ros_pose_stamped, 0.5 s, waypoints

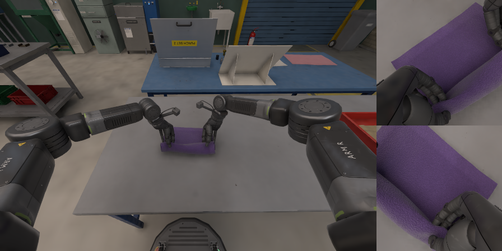R 481 -90 45, -75 16 -64, 66 19 -73, 12, tips 15 32 124, 21 59 125, 4 58 126, -12 53 121, -28 55 109. L 477 87 53, -52 -16 -84, -85 19 49, 17, tips 15 -30 125, 21 -62 126, 4 -63 125, -12 -57 122, -28 -59 109. Base. Head 0 46. Camera 87 0 607, 68 0 -74, 0 -100 0
right_pose: {position: {x: 0.4806, y: -0.0903, z: 0.0452}, orientation: {x: -0.600, y: -0.677, z: 0.210, w: 0.369}}
right_gripper: {position: 0.0121}
right_thumb: {thumb_x: 0.0155, thumb_y: 0.0316, thumb_z: 0.1243}
right_index: {index_x: 0.0209, index_y: 0.0591, index_z: 0.1254}
right_middle: {middle_x: 0.0041, middle_y: 0.0583, middle_z: 0.1256}
right_ring: {ring_x: -0.0122, ring_y: 0.0531, ring_z: 0.1214}
right_little: {little_x: -0.0277, little_y: 0.0553, little_z: 0.1092}
left_pose: {position: {x: 0.4765, y: 0.0869, z: 0.0527}, orientation: {x: 0.627, y: -0.725, z: -0.115, w: 0.260}}
left_gripper: {position: 0.0171}
left_thumb: {thumb_x: 0.0154, thumb_y: -0.0302, thumb_z: 0.1249}
left_index: {index_x: 0.0210, index_y: -0.0616, index_z: 0.1259}
left_middle: {middle_x: 0.0040, middle_y: -0.0630, middle_z: 0.1255}
left_ring: {ring_x: -0.0124, ring_y: -0.0570, ring_z: 0.1221}
left_little: {little_x: -0.0280, little_y: -0.0593, little_z: 0.1091}
base: {forward: 0.0000, left: 0.0000, turn_left: 0.000}
head: {pan: -0.001, tilt: 0.799}

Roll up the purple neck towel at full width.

right_pose: {position: {x: 0.4846, y: -0.0902, z: 0.0451}, orientation: {x: -0.598, y: -0.674, z: 0.216, w: 0.376}}
right_gripper: {position: 0.0090}
right_thumb: {thumb_x: 0.0154, thumb_y: 0.0341, thumb_z: 0.1237}
right_index: {index_x: 0.0209, index_y: 0.0582, index_z: 0.1251}
right_middle: {middle_x: 0.0041, middle_y: 0.0577, middle_z: 0.1246}
right_ring: {ring_x: -0.0122, ring_y: 0.0529, ring_z: 0.1214}
right_little: {little_x: -0.0275, little_y: 0.0559, little_z: 0.1092}
left_pose: {position: {x: 0.4827, y: 0.0873, z: 0.0516}, orientation: {x: 0.623, y: -0.715, z: -0.138, w: 0.285}}
left_gripper: {position: 0.0121}
left_thumb: {thumb_x: 0.0154, thumb_y: -0.0332, thumb_z: 0.1239}
left_index: {index_x: 0.0210, index_y: -0.0596, index_z: 0.1249}
left_middle: {middle_x: 0.0040, middle_y: -0.0608, middle_z: 0.1255}
left_ring: {ring_x: -0.0124, ring_y: -0.0547, ring_z: 0.1211}
left_little: {little_x: -0.0280, little_y: -0.0573, little_z: 0.1091}
base: {forward: 0.0002, left: 0.0000, turn_left: 0.000}
